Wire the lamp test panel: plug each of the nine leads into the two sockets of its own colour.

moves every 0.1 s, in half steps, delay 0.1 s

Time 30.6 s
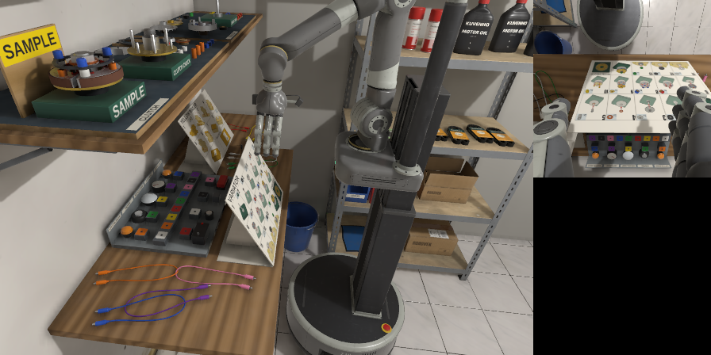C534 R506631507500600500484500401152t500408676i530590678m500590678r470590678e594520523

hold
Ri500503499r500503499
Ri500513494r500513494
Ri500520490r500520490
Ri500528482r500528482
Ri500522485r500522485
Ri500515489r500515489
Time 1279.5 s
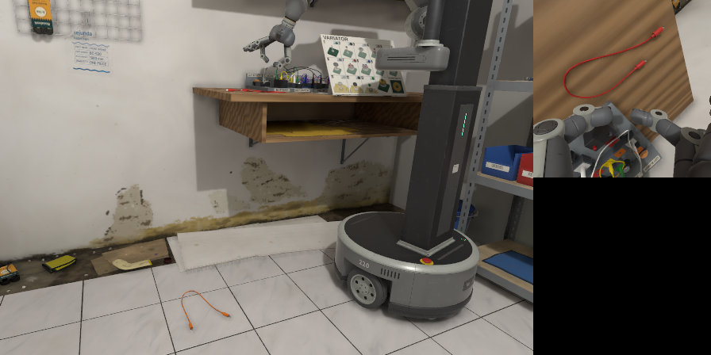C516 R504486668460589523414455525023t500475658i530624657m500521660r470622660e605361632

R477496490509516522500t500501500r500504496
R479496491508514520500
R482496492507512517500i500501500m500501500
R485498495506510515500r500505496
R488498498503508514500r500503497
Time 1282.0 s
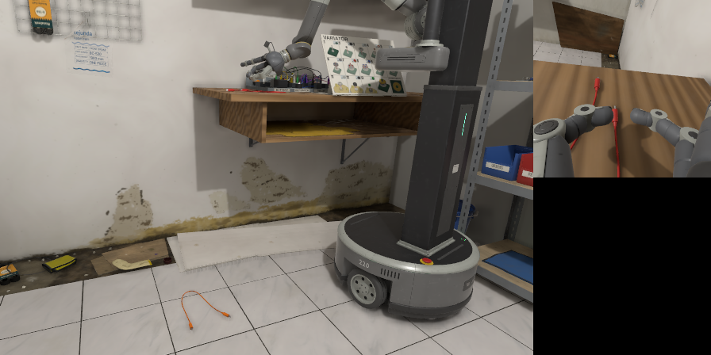C516 R481504668415551487474480594022t500476658i530625657m500521660r470625657e577387631

R500504500498498501500
hold
R501500502
R497508499
R491522499e484522498
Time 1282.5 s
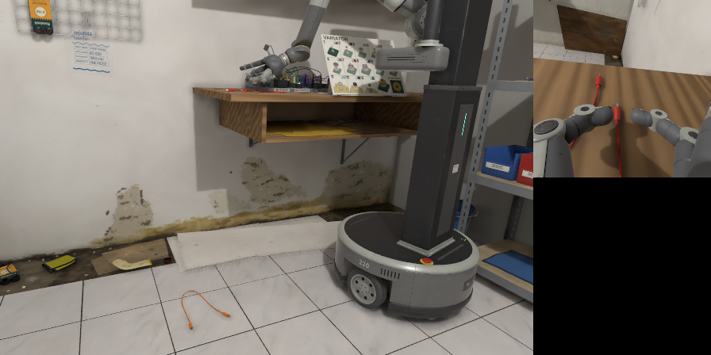C516 R481505668415551485473482594022t500476658i530625657m500521660r470625657e575389634

R486536501e478534498
R483542500
R487536501
R492522501
R497512497
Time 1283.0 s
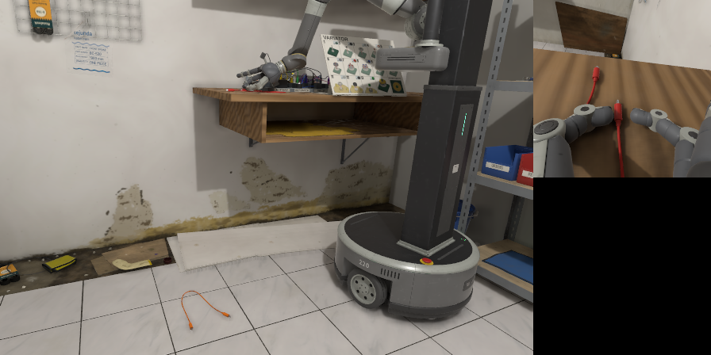C516 R477515668415551485472482594022t500476658i530625657m500521660r470625657e571397635

hold
R497508499
hold
hold
hold
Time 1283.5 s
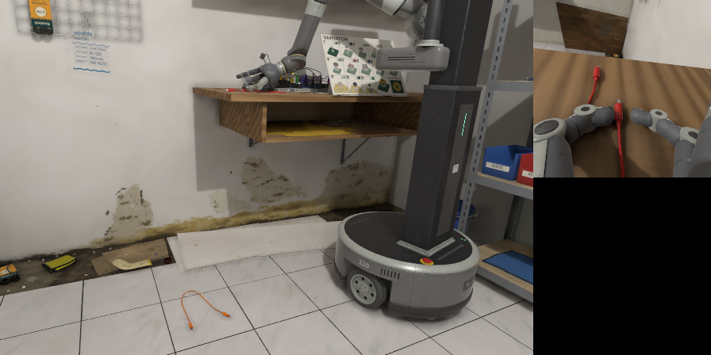C516 R477515668415551484472483595021t500477657i530625657m500521660r470625657e570398636

Rt500505501m500495500
hold
Rm500495500
Rt500504500m500495500
Rt500504500m500495500
Rm500495500
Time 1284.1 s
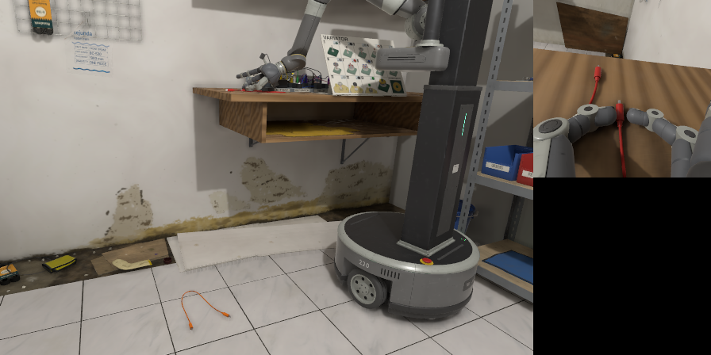C516 R477515667415551484472483595012t500480658i530625657m500516660r470625657e570398635

Rt500504500m500495500
Rt500505500m500495500
Rm500495500
Rt500502498m500497498
Rt500507495i500497503m500488492r500495504
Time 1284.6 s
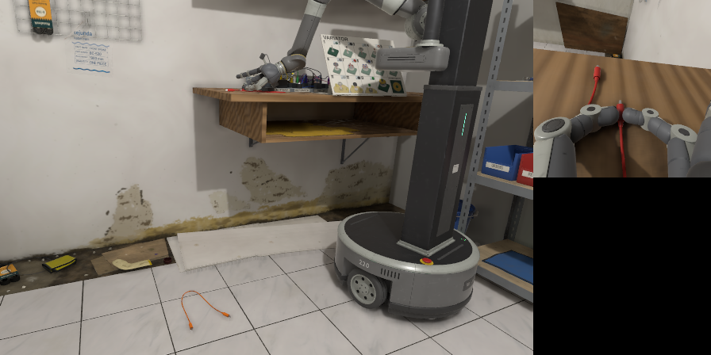C516 R477515667415551484472483595004t500484659i530625657m500511662r470625657e570398635

Rt500512492i500493506m500480486r500493506
R501502502t500515491i500491508m500477484r500493506
R501498502i500492507r500492506
R501490502t500516490i500492506m500476484r500492506
R502482499i500492506r500492506
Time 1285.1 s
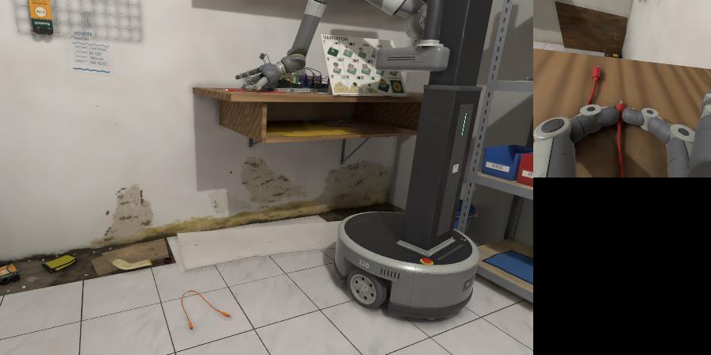C516 R477515668415551485473482595004t500483659i530616664m500510661r470616664e571397635

R501476497t500513492i500493505m500480487r500492505
R500472500t500510494i500496503m500485491r500492505
R500476500t500508495m500488493r500492505e506484489
R500486500i500499500r500492505e503492490
Rr500492505
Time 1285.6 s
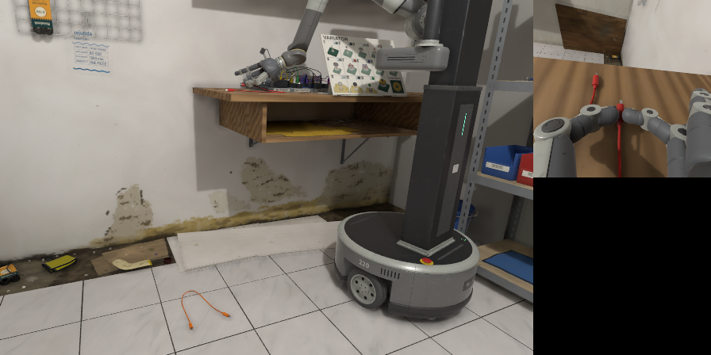C516 R477508667415551485472482594003t500483659i530606672m500510661r470605672e573393633

hold
hold
R504476500508500503500t500509495i500506496m500486492r500500499
R507452501516502509500t500510494m500485491r500501499
R513428501533510513500r500501499e528454435
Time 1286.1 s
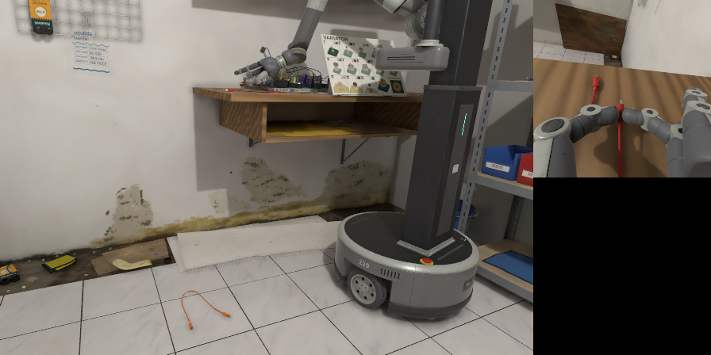C516 R477507668415550486473479594003t500483659i530601674m500510661r470598676e574392633

R519418503548518513500t500511493m500483489r500497501e533452400
R522418511558518505500t500513492m500480487r500497501e538458390
R524424527561516497500t500516490m500476484r500497501e541466397
R529436540564514483500t500518488m500474481e539478403
R535452549567514469500t500519487m500471479
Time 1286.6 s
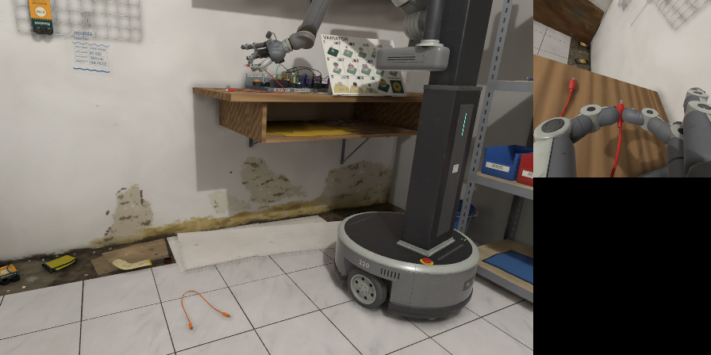C516 R482485672412543518485439577003t500483659i530603674m500510661r470596676e583380610

R533464551565510459500t500520486m500470477
R533474549560506450500
R533482551553502444500
R535490551550498441500
R537496550544492437500
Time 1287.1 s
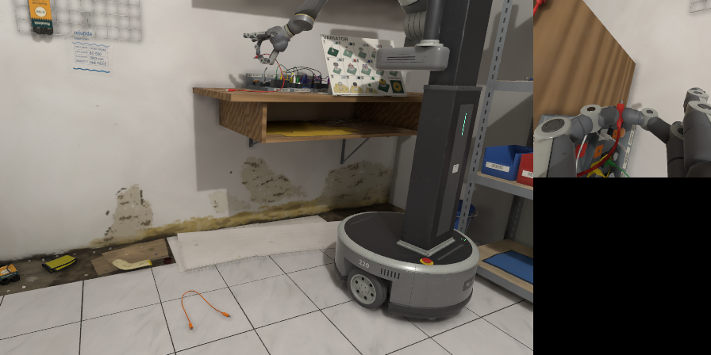C516 R493476688435556552453417530003t500483659i530603674m500510661r470595676e590381589

R537498550536488434500
R544498556530482434500
R548500554522474437500
R545506549514470443500
R541514544508468449500
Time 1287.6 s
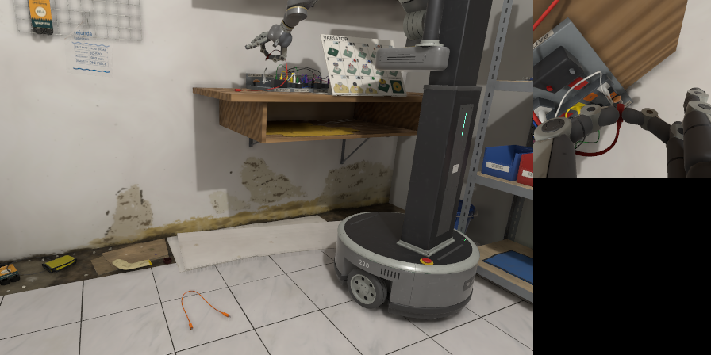C516 R505477702462568562411455494003t500483659i530603674m500510661r470595676e594369612

R531524535502466456500
R520532524498468458500
R512542519497468460500
R507556517494468464500
R507566512494478474500
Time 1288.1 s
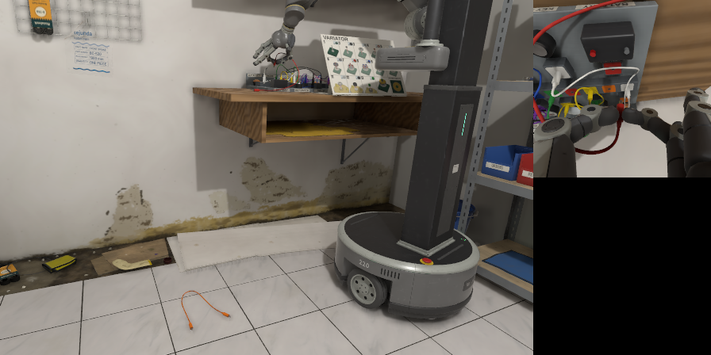C516 R512486710475581554407495464003t500483659i530603674m500510661r470595676e595369636

R505568507496490489500
R502550499t500520487m500471479r500499501
R499520498t500517489i500504497m500475483r500498501
Rt500516490m500476484
Rt500513492i500503498m500481488r500496501
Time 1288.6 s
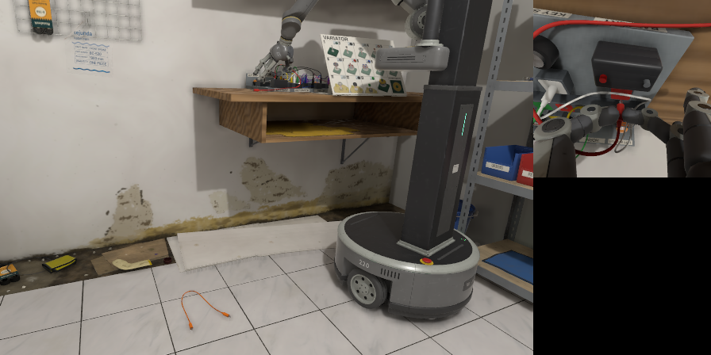C516 R513499711478584550409501458003t500483659i530603674m500510661r470595677e590374639

Rt500512493i500505497m500483490r500498501
Rr500500499
Ri500506496r500502499
hold
R502502499504502500500
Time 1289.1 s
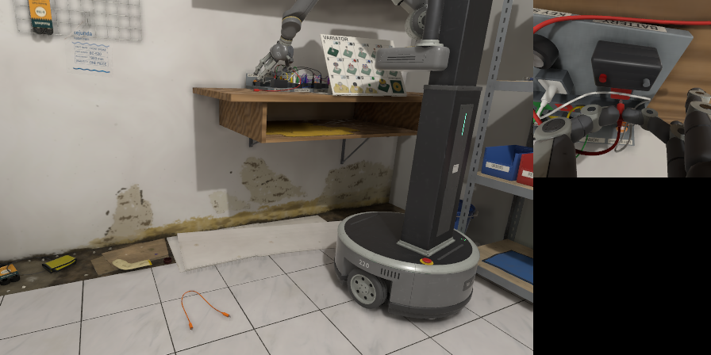C516 R513498711478584550409501458003t500484660i530604673m500510662r470592677e590373639

R504504499510502504500
R503508497509500505500t500512492i500505497m500481488r500501500
R503510497505500502500
R503510501t500512493m500483489
hold
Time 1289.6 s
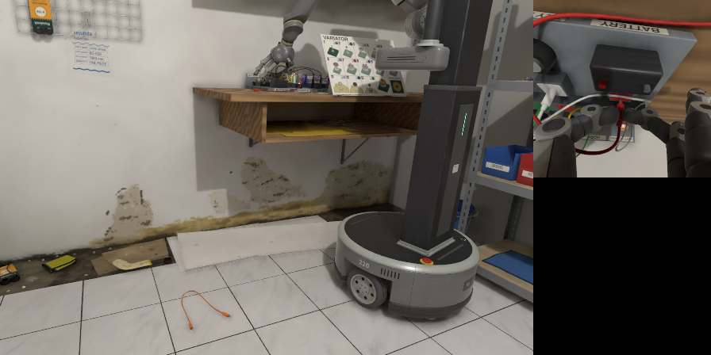C516 R513500711476580554409501458003t500484660i530606672m500510662r470594676e586376631

hold
hold
hold
R500502500
hold
R498506501
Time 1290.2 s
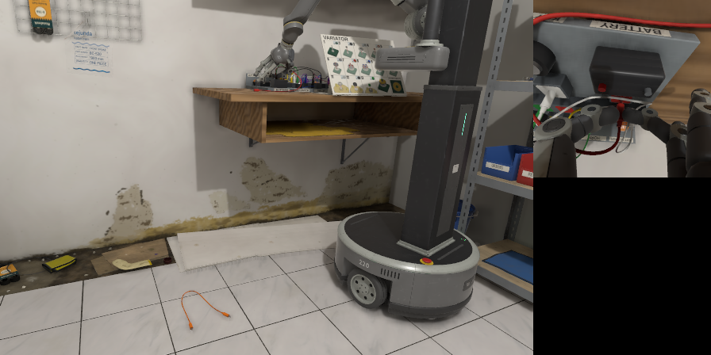C516 R513501711476580555409501459003t500484660i530607671m500510662r470594676e586376631

R500508500
hold
Rt500512492m500481488
R500502500m500482489
Rm500481488
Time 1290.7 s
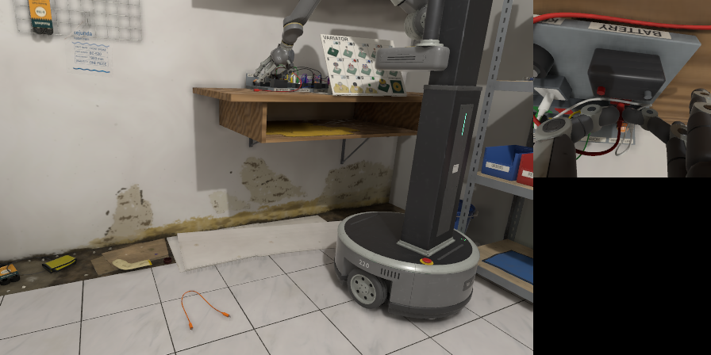C516 R513502711476580555409501459003t500484660i530607671m500510662r470594676e586376631

Rt500516490i500501499m500476484r500501500
R500506500t500521485m500469476r500501499
R500508500t500523483m500466472
R500510500t500526481m500463469
R500512500t500527480m500462467
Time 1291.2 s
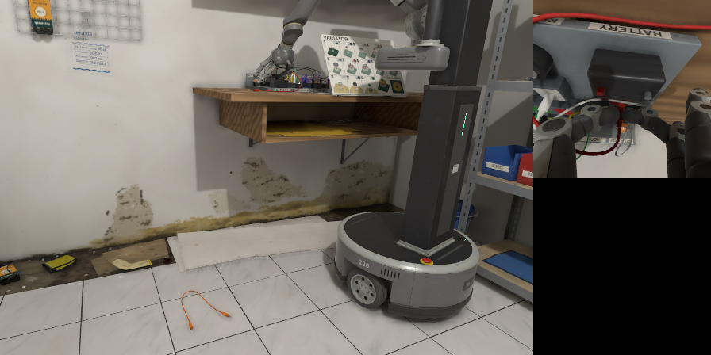C516 R513502711476580555409501459003t500484660i530604673m500510661r470595676e585377631

R500514500
R499514498t500527479i500504497m500462467r500499501
R499516498
R499518498
R499520498
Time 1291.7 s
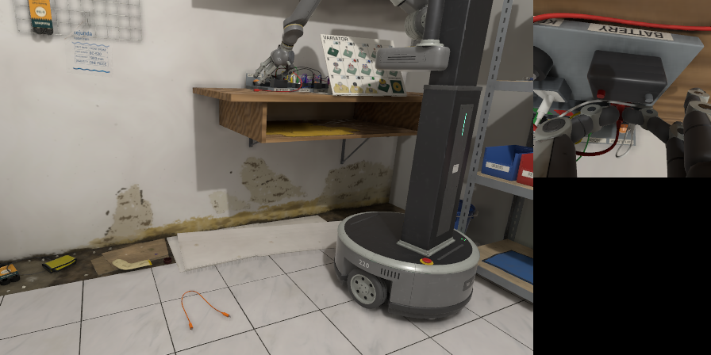C516 R513503711476580555409501459003t500484660i530603674m500510661r470595676e584377630

R499522498
R498520501
R499516498
hold
hold
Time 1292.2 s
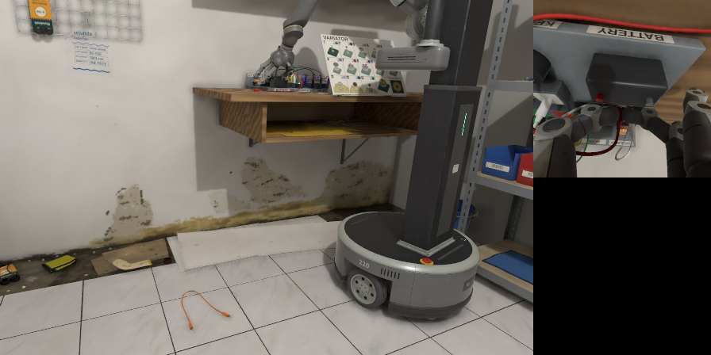C516 R513504711476580555409501459003t500484660i530602674m500510661r470594677e584378630

R500508500t500525481i500508495m500465471r500503498
R500500500t500514490m500480485r500515492
R500498500t500500497i500515489m500501496r500521488
R499496498t500495499i500518486m500509499r500520488
R501492493t500494498i500516487m500511499r500516489
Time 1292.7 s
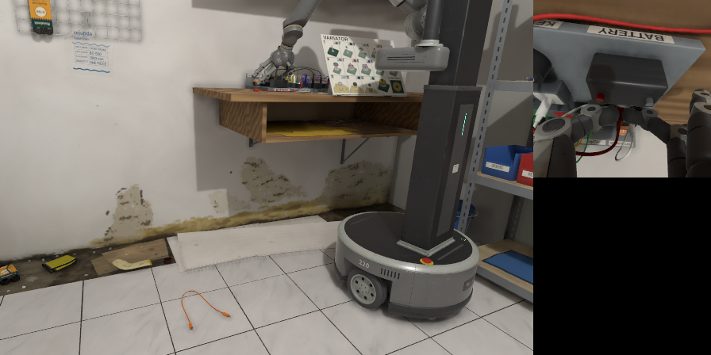C516 R513504711477580555409502459005t500483659i530612667m500511659r470613666e584378631

R504486490i500512490r500512490
R507476486496500495500t500497499i500508493m500504501
R507468486493500488500t500499500i500505496
R507462495488500477500i500505496m500499500
R504462500483500468500t500501500i500502498m500499500
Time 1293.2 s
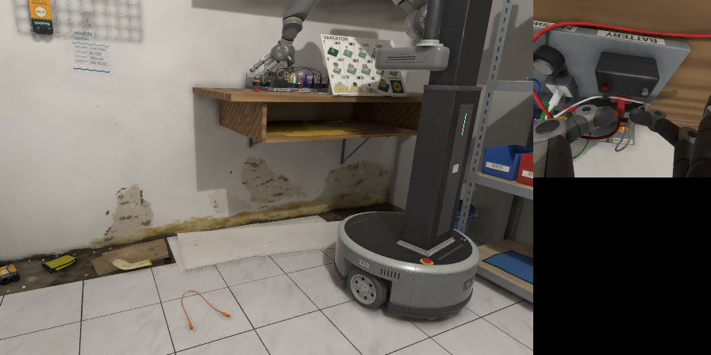C516 R515498708482583552409506458019t500478658i530624658m500520660r470624657e589373633

R500462504480500465500t500501500
R499460507479500463500e483528537
R497460510475502460500i500502498e462544519
R493458509476502462500e451556517
R491458510480500465500
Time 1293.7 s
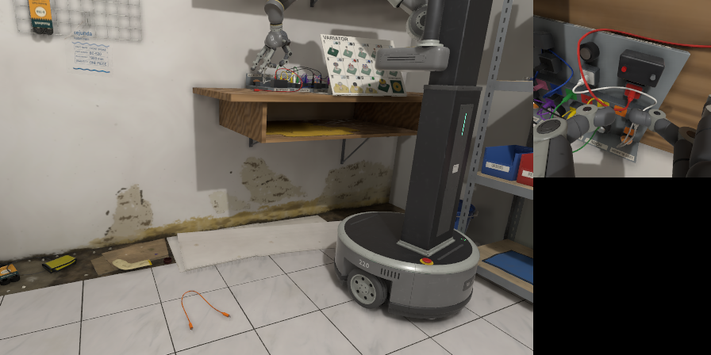C516 R515485709516593533416530454017t500479658i530623659m500519660r470625657e585380646

R494458511482500466500
R495450509485502474500
R493444505490502480500
R499444503496500489500
R501454502
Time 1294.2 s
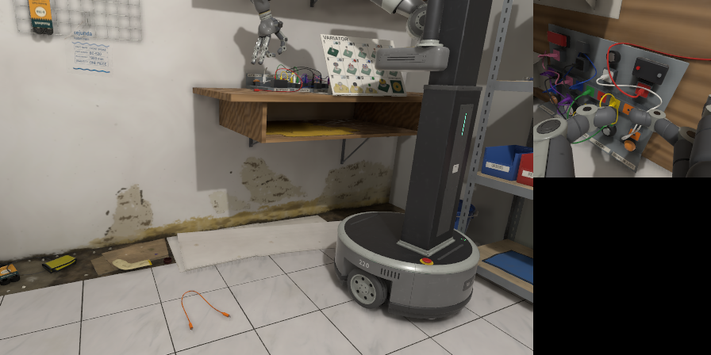C516 R514473710535591522424541450017t500479658i530623659m500519660r470625657e577392651

R500470500
R500490500
hold
hold
R492512486501510508500t500496500m500503500
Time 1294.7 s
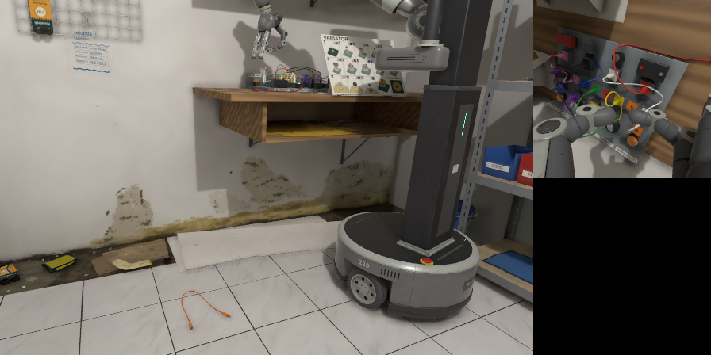C516 R514468711536591523424542450017t500479658i530623659m500519660r470625657e577393651

R484526470501522519500m500504500e507480484
R477532460499534530500
R475534454495544541500
R475532454489550543500
R477530453484552545500
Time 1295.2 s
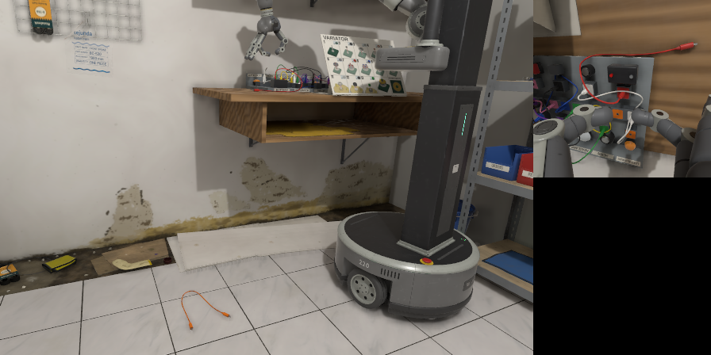C516 R508475701517598512405520475025t500475658i530623659m500523660r470625656e581386648

R476532451479554545500
R479532452476556542500
R479534452474558538500
R477538453473558535500
R480542454472556533500
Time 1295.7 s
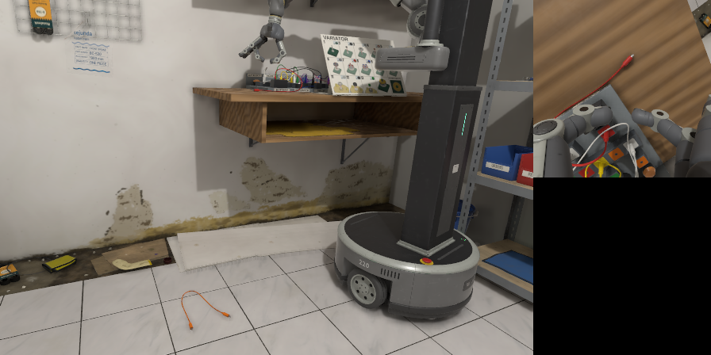C516 R501485686480598493406483528025t500475658i530623659m500523660r470625656e592375649

R485546457473556530500
R494554468474556526500
R500562474473552519500
R500562478477538513500
R496554480482524509500e494522535
